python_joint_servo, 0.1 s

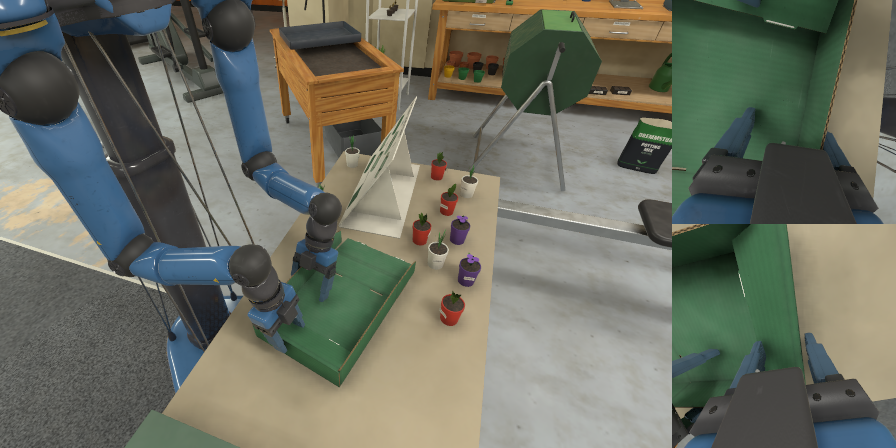R joints -11 -3 113 4 -99 12, 443 -130 856, 18 11 -98, 1 -99 -11, 58. L joints -20 -2 104 20 -97 -68, 389 22 820, -4 -34 -94, -100 3 4, 79. Torso joints 693. Base. Camera 791 -466 1573, -41 64 -65, 85 52 -3
right.servo_j([-0.187, -0.046, 1.974, 0.072, -1.732, 0.209])
right.gripper.move(0.058)
left.servo_j([-0.350, -0.038, 1.823, 0.346, -1.697, -1.180])
left.gripper.move(0.079)
torso.move(0.693)
base.move(0.000, 0.000, 0.000)

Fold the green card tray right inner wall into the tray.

right.servo_j([-0.219, -0.041, 1.928, -0.032, -1.719, 0.233])
right.gripper.move(0.050)
left.servo_j([-0.346, -0.025, 1.786, 0.352, -1.693, -1.185])
left.gripper.move(0.080)
